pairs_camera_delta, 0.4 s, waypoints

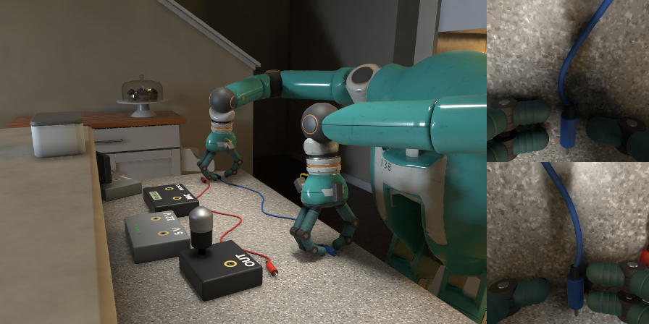R -69 47 1193, -5 93 37, -90 12 -42, 26, tips 0 -22 130, 12 21 131, -12 21 131. L 154 164 734, 7 99 11, 90 -11 42, 25, tips 0 22 129, 12 -20 130, -12 -21 130. Base. Camera 1250, 0 -97 -24

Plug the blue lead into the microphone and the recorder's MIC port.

R: position x=+0 y=+1 z=+1 rotation rx=+0.0 ry=+0.0 rz=+0.0 grip=-14 thumb thumb_x=+0 thumb_y=+6 thumb_z=+0 index index_x=+0 index_y=-9 index_z=+0 middle middle_x=+0 middle_y=-9 middle_z=+0 | L: position x=+0 y=+2 z=+0 rotation rx=+0.0 ry=-0.4 rz=-0.3 grip=-13 thumb thumb_x=+0 thumb_y=-6 thumb_z=+0 index index_x=+0 index_y=+7 index_z=+0 middle middle_x=+0 middle_y=+8 middle_z=+0 | base forward=-1 left=+0 turn_left=+0.0
